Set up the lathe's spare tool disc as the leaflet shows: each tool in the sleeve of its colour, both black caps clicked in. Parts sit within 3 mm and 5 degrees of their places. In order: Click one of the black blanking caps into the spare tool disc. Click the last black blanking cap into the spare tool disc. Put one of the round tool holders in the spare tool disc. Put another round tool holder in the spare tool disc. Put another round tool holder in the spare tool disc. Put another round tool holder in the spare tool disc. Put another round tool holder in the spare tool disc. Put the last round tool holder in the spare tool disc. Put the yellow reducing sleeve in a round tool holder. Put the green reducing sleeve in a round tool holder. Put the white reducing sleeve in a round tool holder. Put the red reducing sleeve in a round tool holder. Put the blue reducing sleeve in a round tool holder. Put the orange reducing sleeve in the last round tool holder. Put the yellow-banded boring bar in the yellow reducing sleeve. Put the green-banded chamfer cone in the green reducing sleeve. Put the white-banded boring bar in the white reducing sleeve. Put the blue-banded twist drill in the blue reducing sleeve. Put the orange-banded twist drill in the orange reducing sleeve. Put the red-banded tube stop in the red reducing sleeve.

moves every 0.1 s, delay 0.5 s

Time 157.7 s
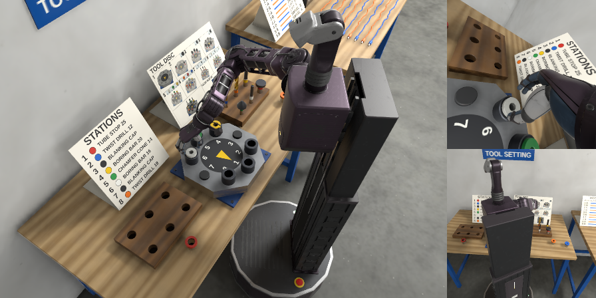C553 R470768455500600500408500461054t512504605i521571606m506571606r492535549l482535544e516723529

R504499442500482500500r500500502l500500501
R504499441499482500500r500500501l500500501e480497454
R504501441499482500500
R504503441500481500500r500499501
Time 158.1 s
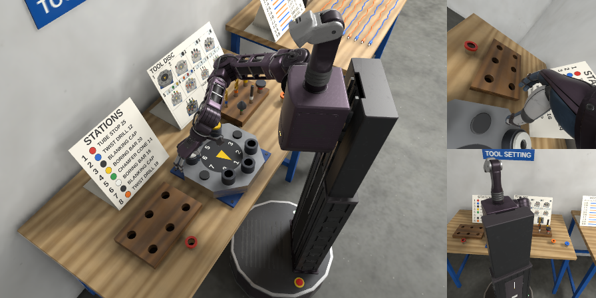C553 R471766434500600500419500441061t512502605i520576606m505576605r492535553l482533548e505724516

R504507442500481500500
R503512445499482500500
R503520450499483500500
R503528456499483500500
